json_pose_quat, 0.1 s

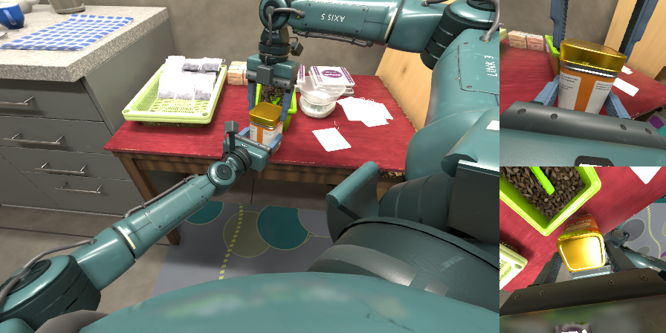R 441 -392 117, -5 11 -99, -94 -34 1, 81. L 437 -384 50, 34 -94 -7, -94 -34 -1, 74. Camera 92 -51 418, 54 -44 -72, -63 -78 0
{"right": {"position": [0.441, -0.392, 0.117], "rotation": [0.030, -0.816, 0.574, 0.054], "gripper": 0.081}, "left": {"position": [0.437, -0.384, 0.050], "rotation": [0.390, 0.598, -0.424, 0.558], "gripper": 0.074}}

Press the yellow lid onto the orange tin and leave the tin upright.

{"right": {"position": [0.441, -0.392, 0.110], "gripper": 0.071}, "left": {"rotation": [0.390, 0.598, -0.424, 0.557], "gripper": 0.068}}
